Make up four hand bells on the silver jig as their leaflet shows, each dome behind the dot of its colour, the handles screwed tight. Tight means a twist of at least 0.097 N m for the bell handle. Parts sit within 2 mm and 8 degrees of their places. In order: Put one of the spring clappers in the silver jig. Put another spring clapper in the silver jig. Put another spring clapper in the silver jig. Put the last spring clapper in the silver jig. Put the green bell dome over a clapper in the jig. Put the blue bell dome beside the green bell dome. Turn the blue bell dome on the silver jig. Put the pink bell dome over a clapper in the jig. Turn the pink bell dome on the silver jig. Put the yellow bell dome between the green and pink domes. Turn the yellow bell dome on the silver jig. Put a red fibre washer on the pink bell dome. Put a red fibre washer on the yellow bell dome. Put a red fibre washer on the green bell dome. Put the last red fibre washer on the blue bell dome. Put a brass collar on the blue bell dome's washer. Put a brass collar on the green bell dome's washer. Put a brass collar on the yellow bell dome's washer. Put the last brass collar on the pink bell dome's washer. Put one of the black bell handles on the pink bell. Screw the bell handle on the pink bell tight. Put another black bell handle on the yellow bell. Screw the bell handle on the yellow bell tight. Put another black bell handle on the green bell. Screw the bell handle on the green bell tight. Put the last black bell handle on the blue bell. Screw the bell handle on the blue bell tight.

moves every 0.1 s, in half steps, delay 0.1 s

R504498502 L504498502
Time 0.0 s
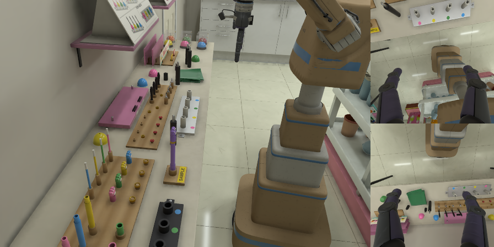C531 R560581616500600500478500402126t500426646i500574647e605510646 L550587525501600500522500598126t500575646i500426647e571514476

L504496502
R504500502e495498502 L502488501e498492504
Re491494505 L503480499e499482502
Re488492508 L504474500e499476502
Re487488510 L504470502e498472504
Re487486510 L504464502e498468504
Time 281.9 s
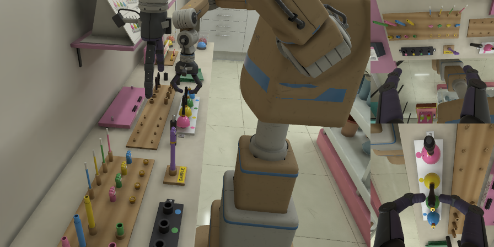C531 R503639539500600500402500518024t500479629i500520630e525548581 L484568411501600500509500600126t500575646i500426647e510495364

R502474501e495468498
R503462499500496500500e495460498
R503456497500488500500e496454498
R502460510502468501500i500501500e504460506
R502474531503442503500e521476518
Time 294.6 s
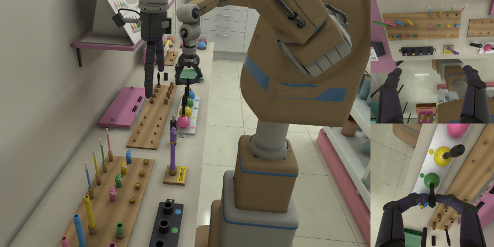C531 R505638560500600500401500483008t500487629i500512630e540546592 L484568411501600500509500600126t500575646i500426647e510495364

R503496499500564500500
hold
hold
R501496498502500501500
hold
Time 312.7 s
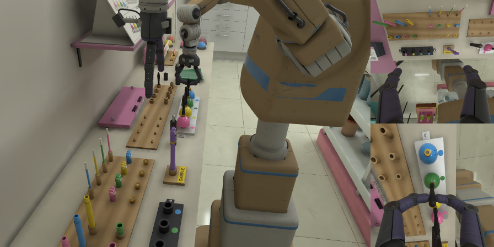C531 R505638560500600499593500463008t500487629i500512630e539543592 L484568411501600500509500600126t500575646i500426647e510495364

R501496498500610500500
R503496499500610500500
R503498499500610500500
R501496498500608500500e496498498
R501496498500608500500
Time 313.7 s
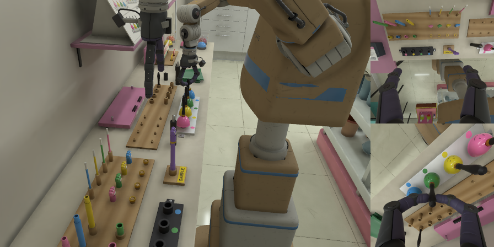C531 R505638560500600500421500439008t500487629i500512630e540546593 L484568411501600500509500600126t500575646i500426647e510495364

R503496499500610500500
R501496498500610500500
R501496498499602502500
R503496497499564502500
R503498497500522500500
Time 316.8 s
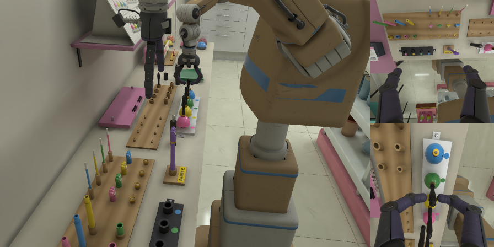C531 R505638560500600500600500494018t500482630i500517630e538542592 L484568411501600500509500600126t500575646i500426647e510495364

R503496499500398500500
R501496498499396502500e493490497
R501498498499394502500
R503498499500396500500
R503496499500394500500
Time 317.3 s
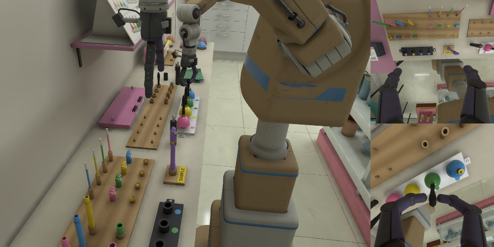C531 R505638560500600500551500586018t500482630i500517630e538540591 L484568411501600500509500600126t500575646i500426647e510495364

R503496499500396500500
R503498497500398500500e493490497
R502498496500404500500t500506500i500496500
R501496498500438500500
R502498501500478500500i500496500
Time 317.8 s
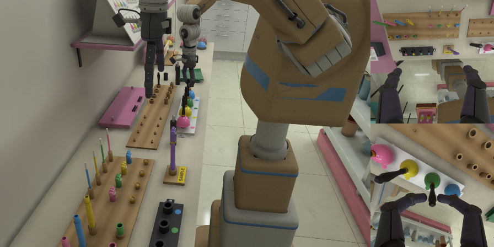C531 R505638560500600500465500594018t500482630i500517630e537538591 L484568411501600500509500600126t500575646i500426647e510495364

Rt500499500i500499500
Rt500504497i500491495
Rt500510493i500483489
R501498498499508502500t500514490i500478485
R502498496499546502500t500513491
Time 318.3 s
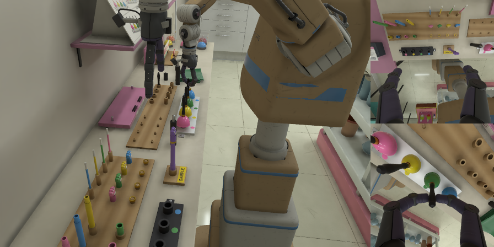C531 R505638560501600500448500585010t500487629i500513630e537538591 L484568411501600500509500600126t500575646i500426647e510495364

R503498497500588500500t500514492i500479487
R503496497501606498500
R503496499500608500500e496504498
R503498497500608500500i500478486
R502498496500608500500
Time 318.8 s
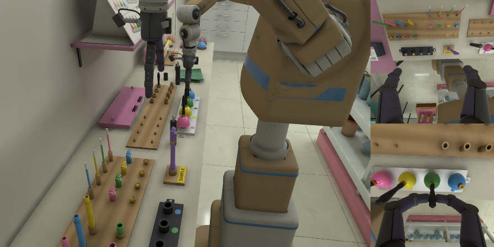C531 R505639560501600500511500599008t500488629i500512629e538540591 L484568411501600500509500600126t500575646i500426647e510495364

R503496499502608501500
R503496499502608501500
R502496496500610500500e496504498
R502498496500608500500
R501496498500606500500
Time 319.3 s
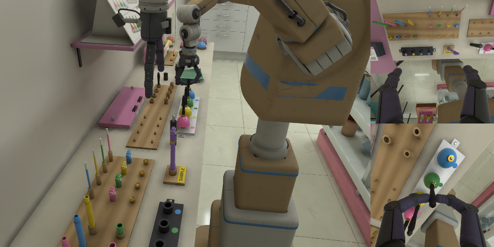C531 R505639560500600500595500532008t500488629i500512629e538542592 L484568411501600500509500600126t500575646i500426647e510495364

R503496499500608500500
R503498499500608500500
R501498498500608500500e498502499
R501496498500610500500
R502496496500608500500
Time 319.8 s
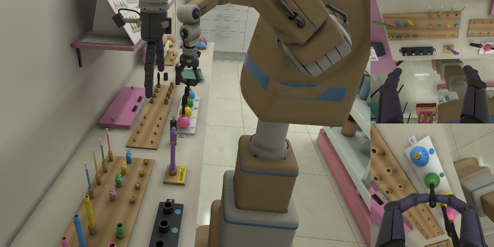C531 R505639560500600499576499436008t500488629i500512629e539544592 L484568411501600500509500600126t500575646i500426647e510495364

R501498498500610500500
R503498499500608500500
R503496499500606500500e496498498
R501496498500608500500
R501496498500608500500
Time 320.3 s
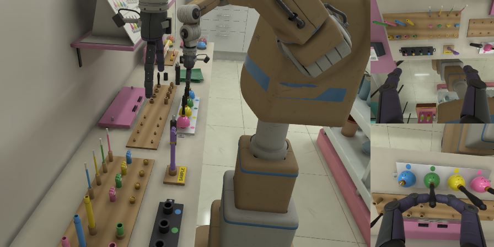C531 R505639560500600499494499400008t500488629i500512630e540545593 L484568411501600500509500600126t500575646i500426647e510495364

R503498499501610498500
R503498499500608500500
R503496499500608500500
R503496499500608500500
R501498498500610500500e496498498
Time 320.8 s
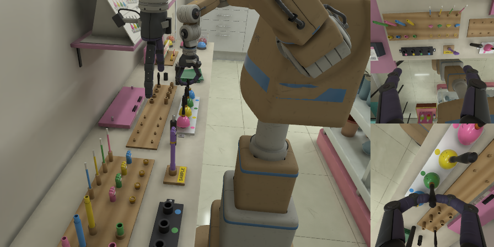C531 R505639560500600500407500462008t500488629i500512630e540547593 L484568411501600500509500600126t500575646i500426647e510495364

R503498499500606500500
R503496499500602500500
R503496499500566500500
hold
hold
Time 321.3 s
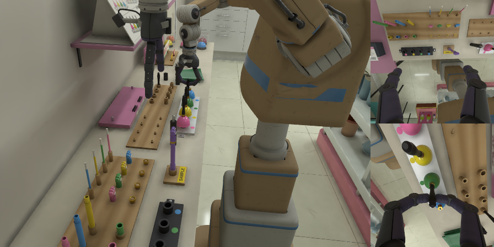C531 R505639560500600500411500546008t500488629i500512630e540548593 L483568411501600500509500600126t500575646i500426647e510495364

hold
Rt500507496i500488493
R503496499500502500500t500500499i500499500
Rt500498500i500502500
Rt500496500i500504500
Rt500493501i500507500
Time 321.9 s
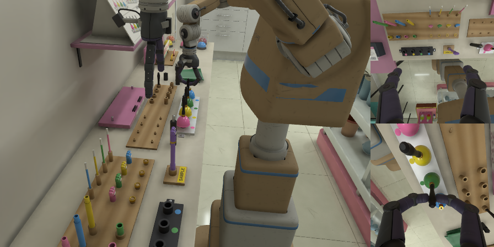C531 R505638560500600500413500550011t500486629i500513630e541548593 L484568411501600500509500600126t500575646i500426647e510495364

Rt500493500i500507500
Rt500496500i500504500
Rt500499500
R502496496
hold
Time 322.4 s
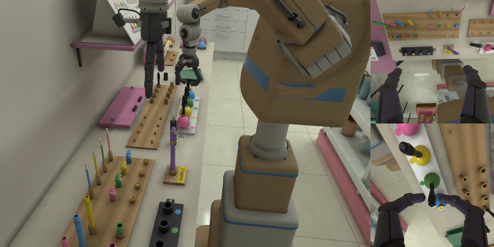C531 R505638560500600500413500550025t500479630i500520630e541548593 L484568411501600500509500600126t500575646i500426647e510495364

hold
hold
R503488499
R503476499
R501464498502496501500e497472501
R502456496502492501500e492462499
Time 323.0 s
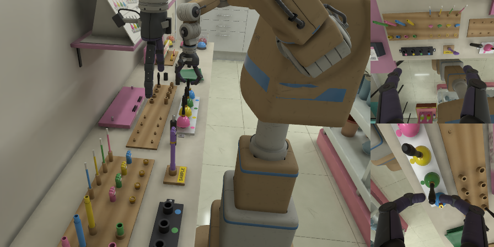C531 R505636560500600500413500550025t500479630i500520630e541547593 L484568411501600500509500600126t500575646i500426647e510495364

R498460504502474501500e496462500
R493474516504444502500e500468500
R487486529505424502500
R481494542507420503500
R479496548509420504500
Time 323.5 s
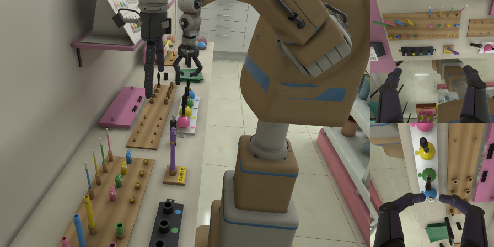C531 R503628564497600502401497513025t500479630i500520630e542538594 L484568411501600500509500600126t500575646i500426647e510495364

R477496547510418502500
R478496545510416502500
R477496547512414503500
R479496548514414502500e505492502
R480496546515416500500
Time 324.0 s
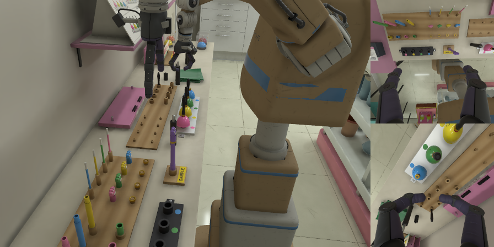C531 R497628576492600506416497445025t500479630i500520630e545538595 L484568411501600500509500600126t500575646i500426647e510495364

R477496547515414500500
R478498545516416498500
R478496545516416498500
R478496545518414499500
R477496547521414498500
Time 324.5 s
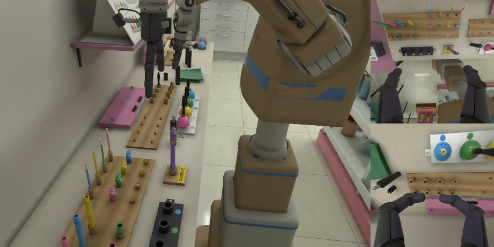C531 R490628589486599510481508402025t500479630i500520630e547537596 L484568411501600500509500600126t500575646i500426647e510495364

R478496545521416496500
R478496545522416494500
R480496546522416494500
R478496545522416494500
R477496547525418493500
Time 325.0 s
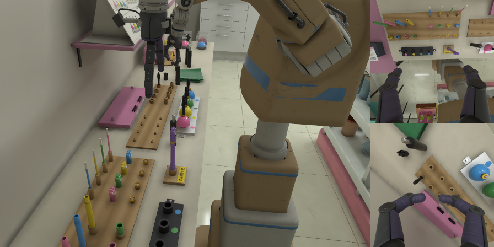C531 R482628604480597514564524427025t500479630i500520630e546537596 L483568411501600500509500600126t500575646i500426647e510495364

R479498543527418494500e485512494 Le499500502
R477504538525418493500e484514493
R477516527526420492500e476514490
R476526514528420491500e477520488 Le498500505
R476532505530420491500e475526487
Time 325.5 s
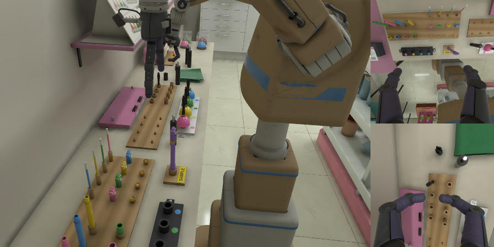C531 R475631616474595518597526500025t500479630i500520630e541539594 L484568411501600500509500600126t500575646i500426647e510495364

R475538502531420490500e475532482
R476542500531422490500e469530480
R477540498529424489500e470532478
R481532498524440491500e478530480
R494522499514468498500
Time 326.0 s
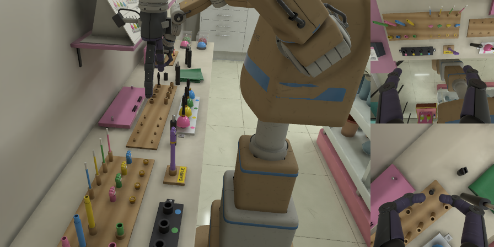C531 R467642617469592523570506571025t500479630i500520630e535546589 L484568411501600500509500600126t500575646i500426647e511495364

R499512497506488501500
hold
R503496497500500500500
hold
hold
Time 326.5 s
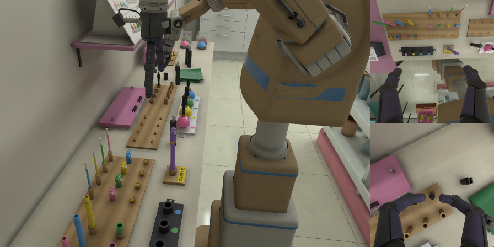C531 R466646618468592524559500581025t500479630i500520630e533549588 L484568411501600500509500600126t500575646i500426647e511495364

R503506499
R503518499
R503526497
R503528497
R503522497501500503500
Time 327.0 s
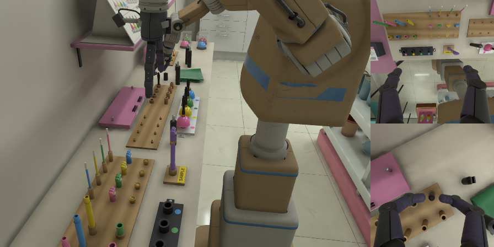C531 R466650618468592524559500581025t500479630i500520630e532552586 L484568411501600500509500600126t500575646i500426647e510495364

R503512497t500506500i500496500
R503502497
Ri500496500
R502498496t500503500i500496500
Ri500496500
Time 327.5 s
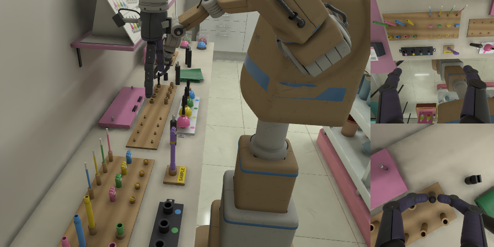C531 R466654618467591524559500581016t500485630i500517630e532555585 L484568411501600500509500600126t500575646i500426647e510495364

Rt500502500i500496501
Rt500499500i500499500
Rt500502498i500495497
Rt500506496i500490494
R503494497t500508495i500488493
